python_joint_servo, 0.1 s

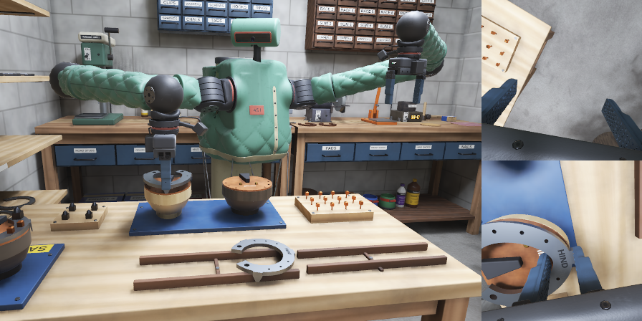R joints 117 77 -117 105 -85 88 -47, 689 -573 947, 0 0 -100, 96 -28 0, 30. L joints 111 42 -92 104 -72 98 -117, 734 147 1141, 0 0 -100, 0 100 0, 110. Torso joints 571. Base. Camera 1479 -758 1198, -87 42 -24, 43 90 2
right.servo_j([2.043, 1.340, -2.042, 1.833, -1.477, 1.530, -0.822])
right.gripper.move(0.030)
left.servo_j([1.942, 0.728, -1.605, 1.815, -1.255, 1.706, -2.038])
left.gripper.move(0.110)
torso.move(0.571)
base.move(0.000, 0.000, 0.000)

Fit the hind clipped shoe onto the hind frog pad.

right.servo_j([2.039, 1.338, -2.042, 1.831, -1.474, 1.531, -0.823])
right.gripper.move(0.000)
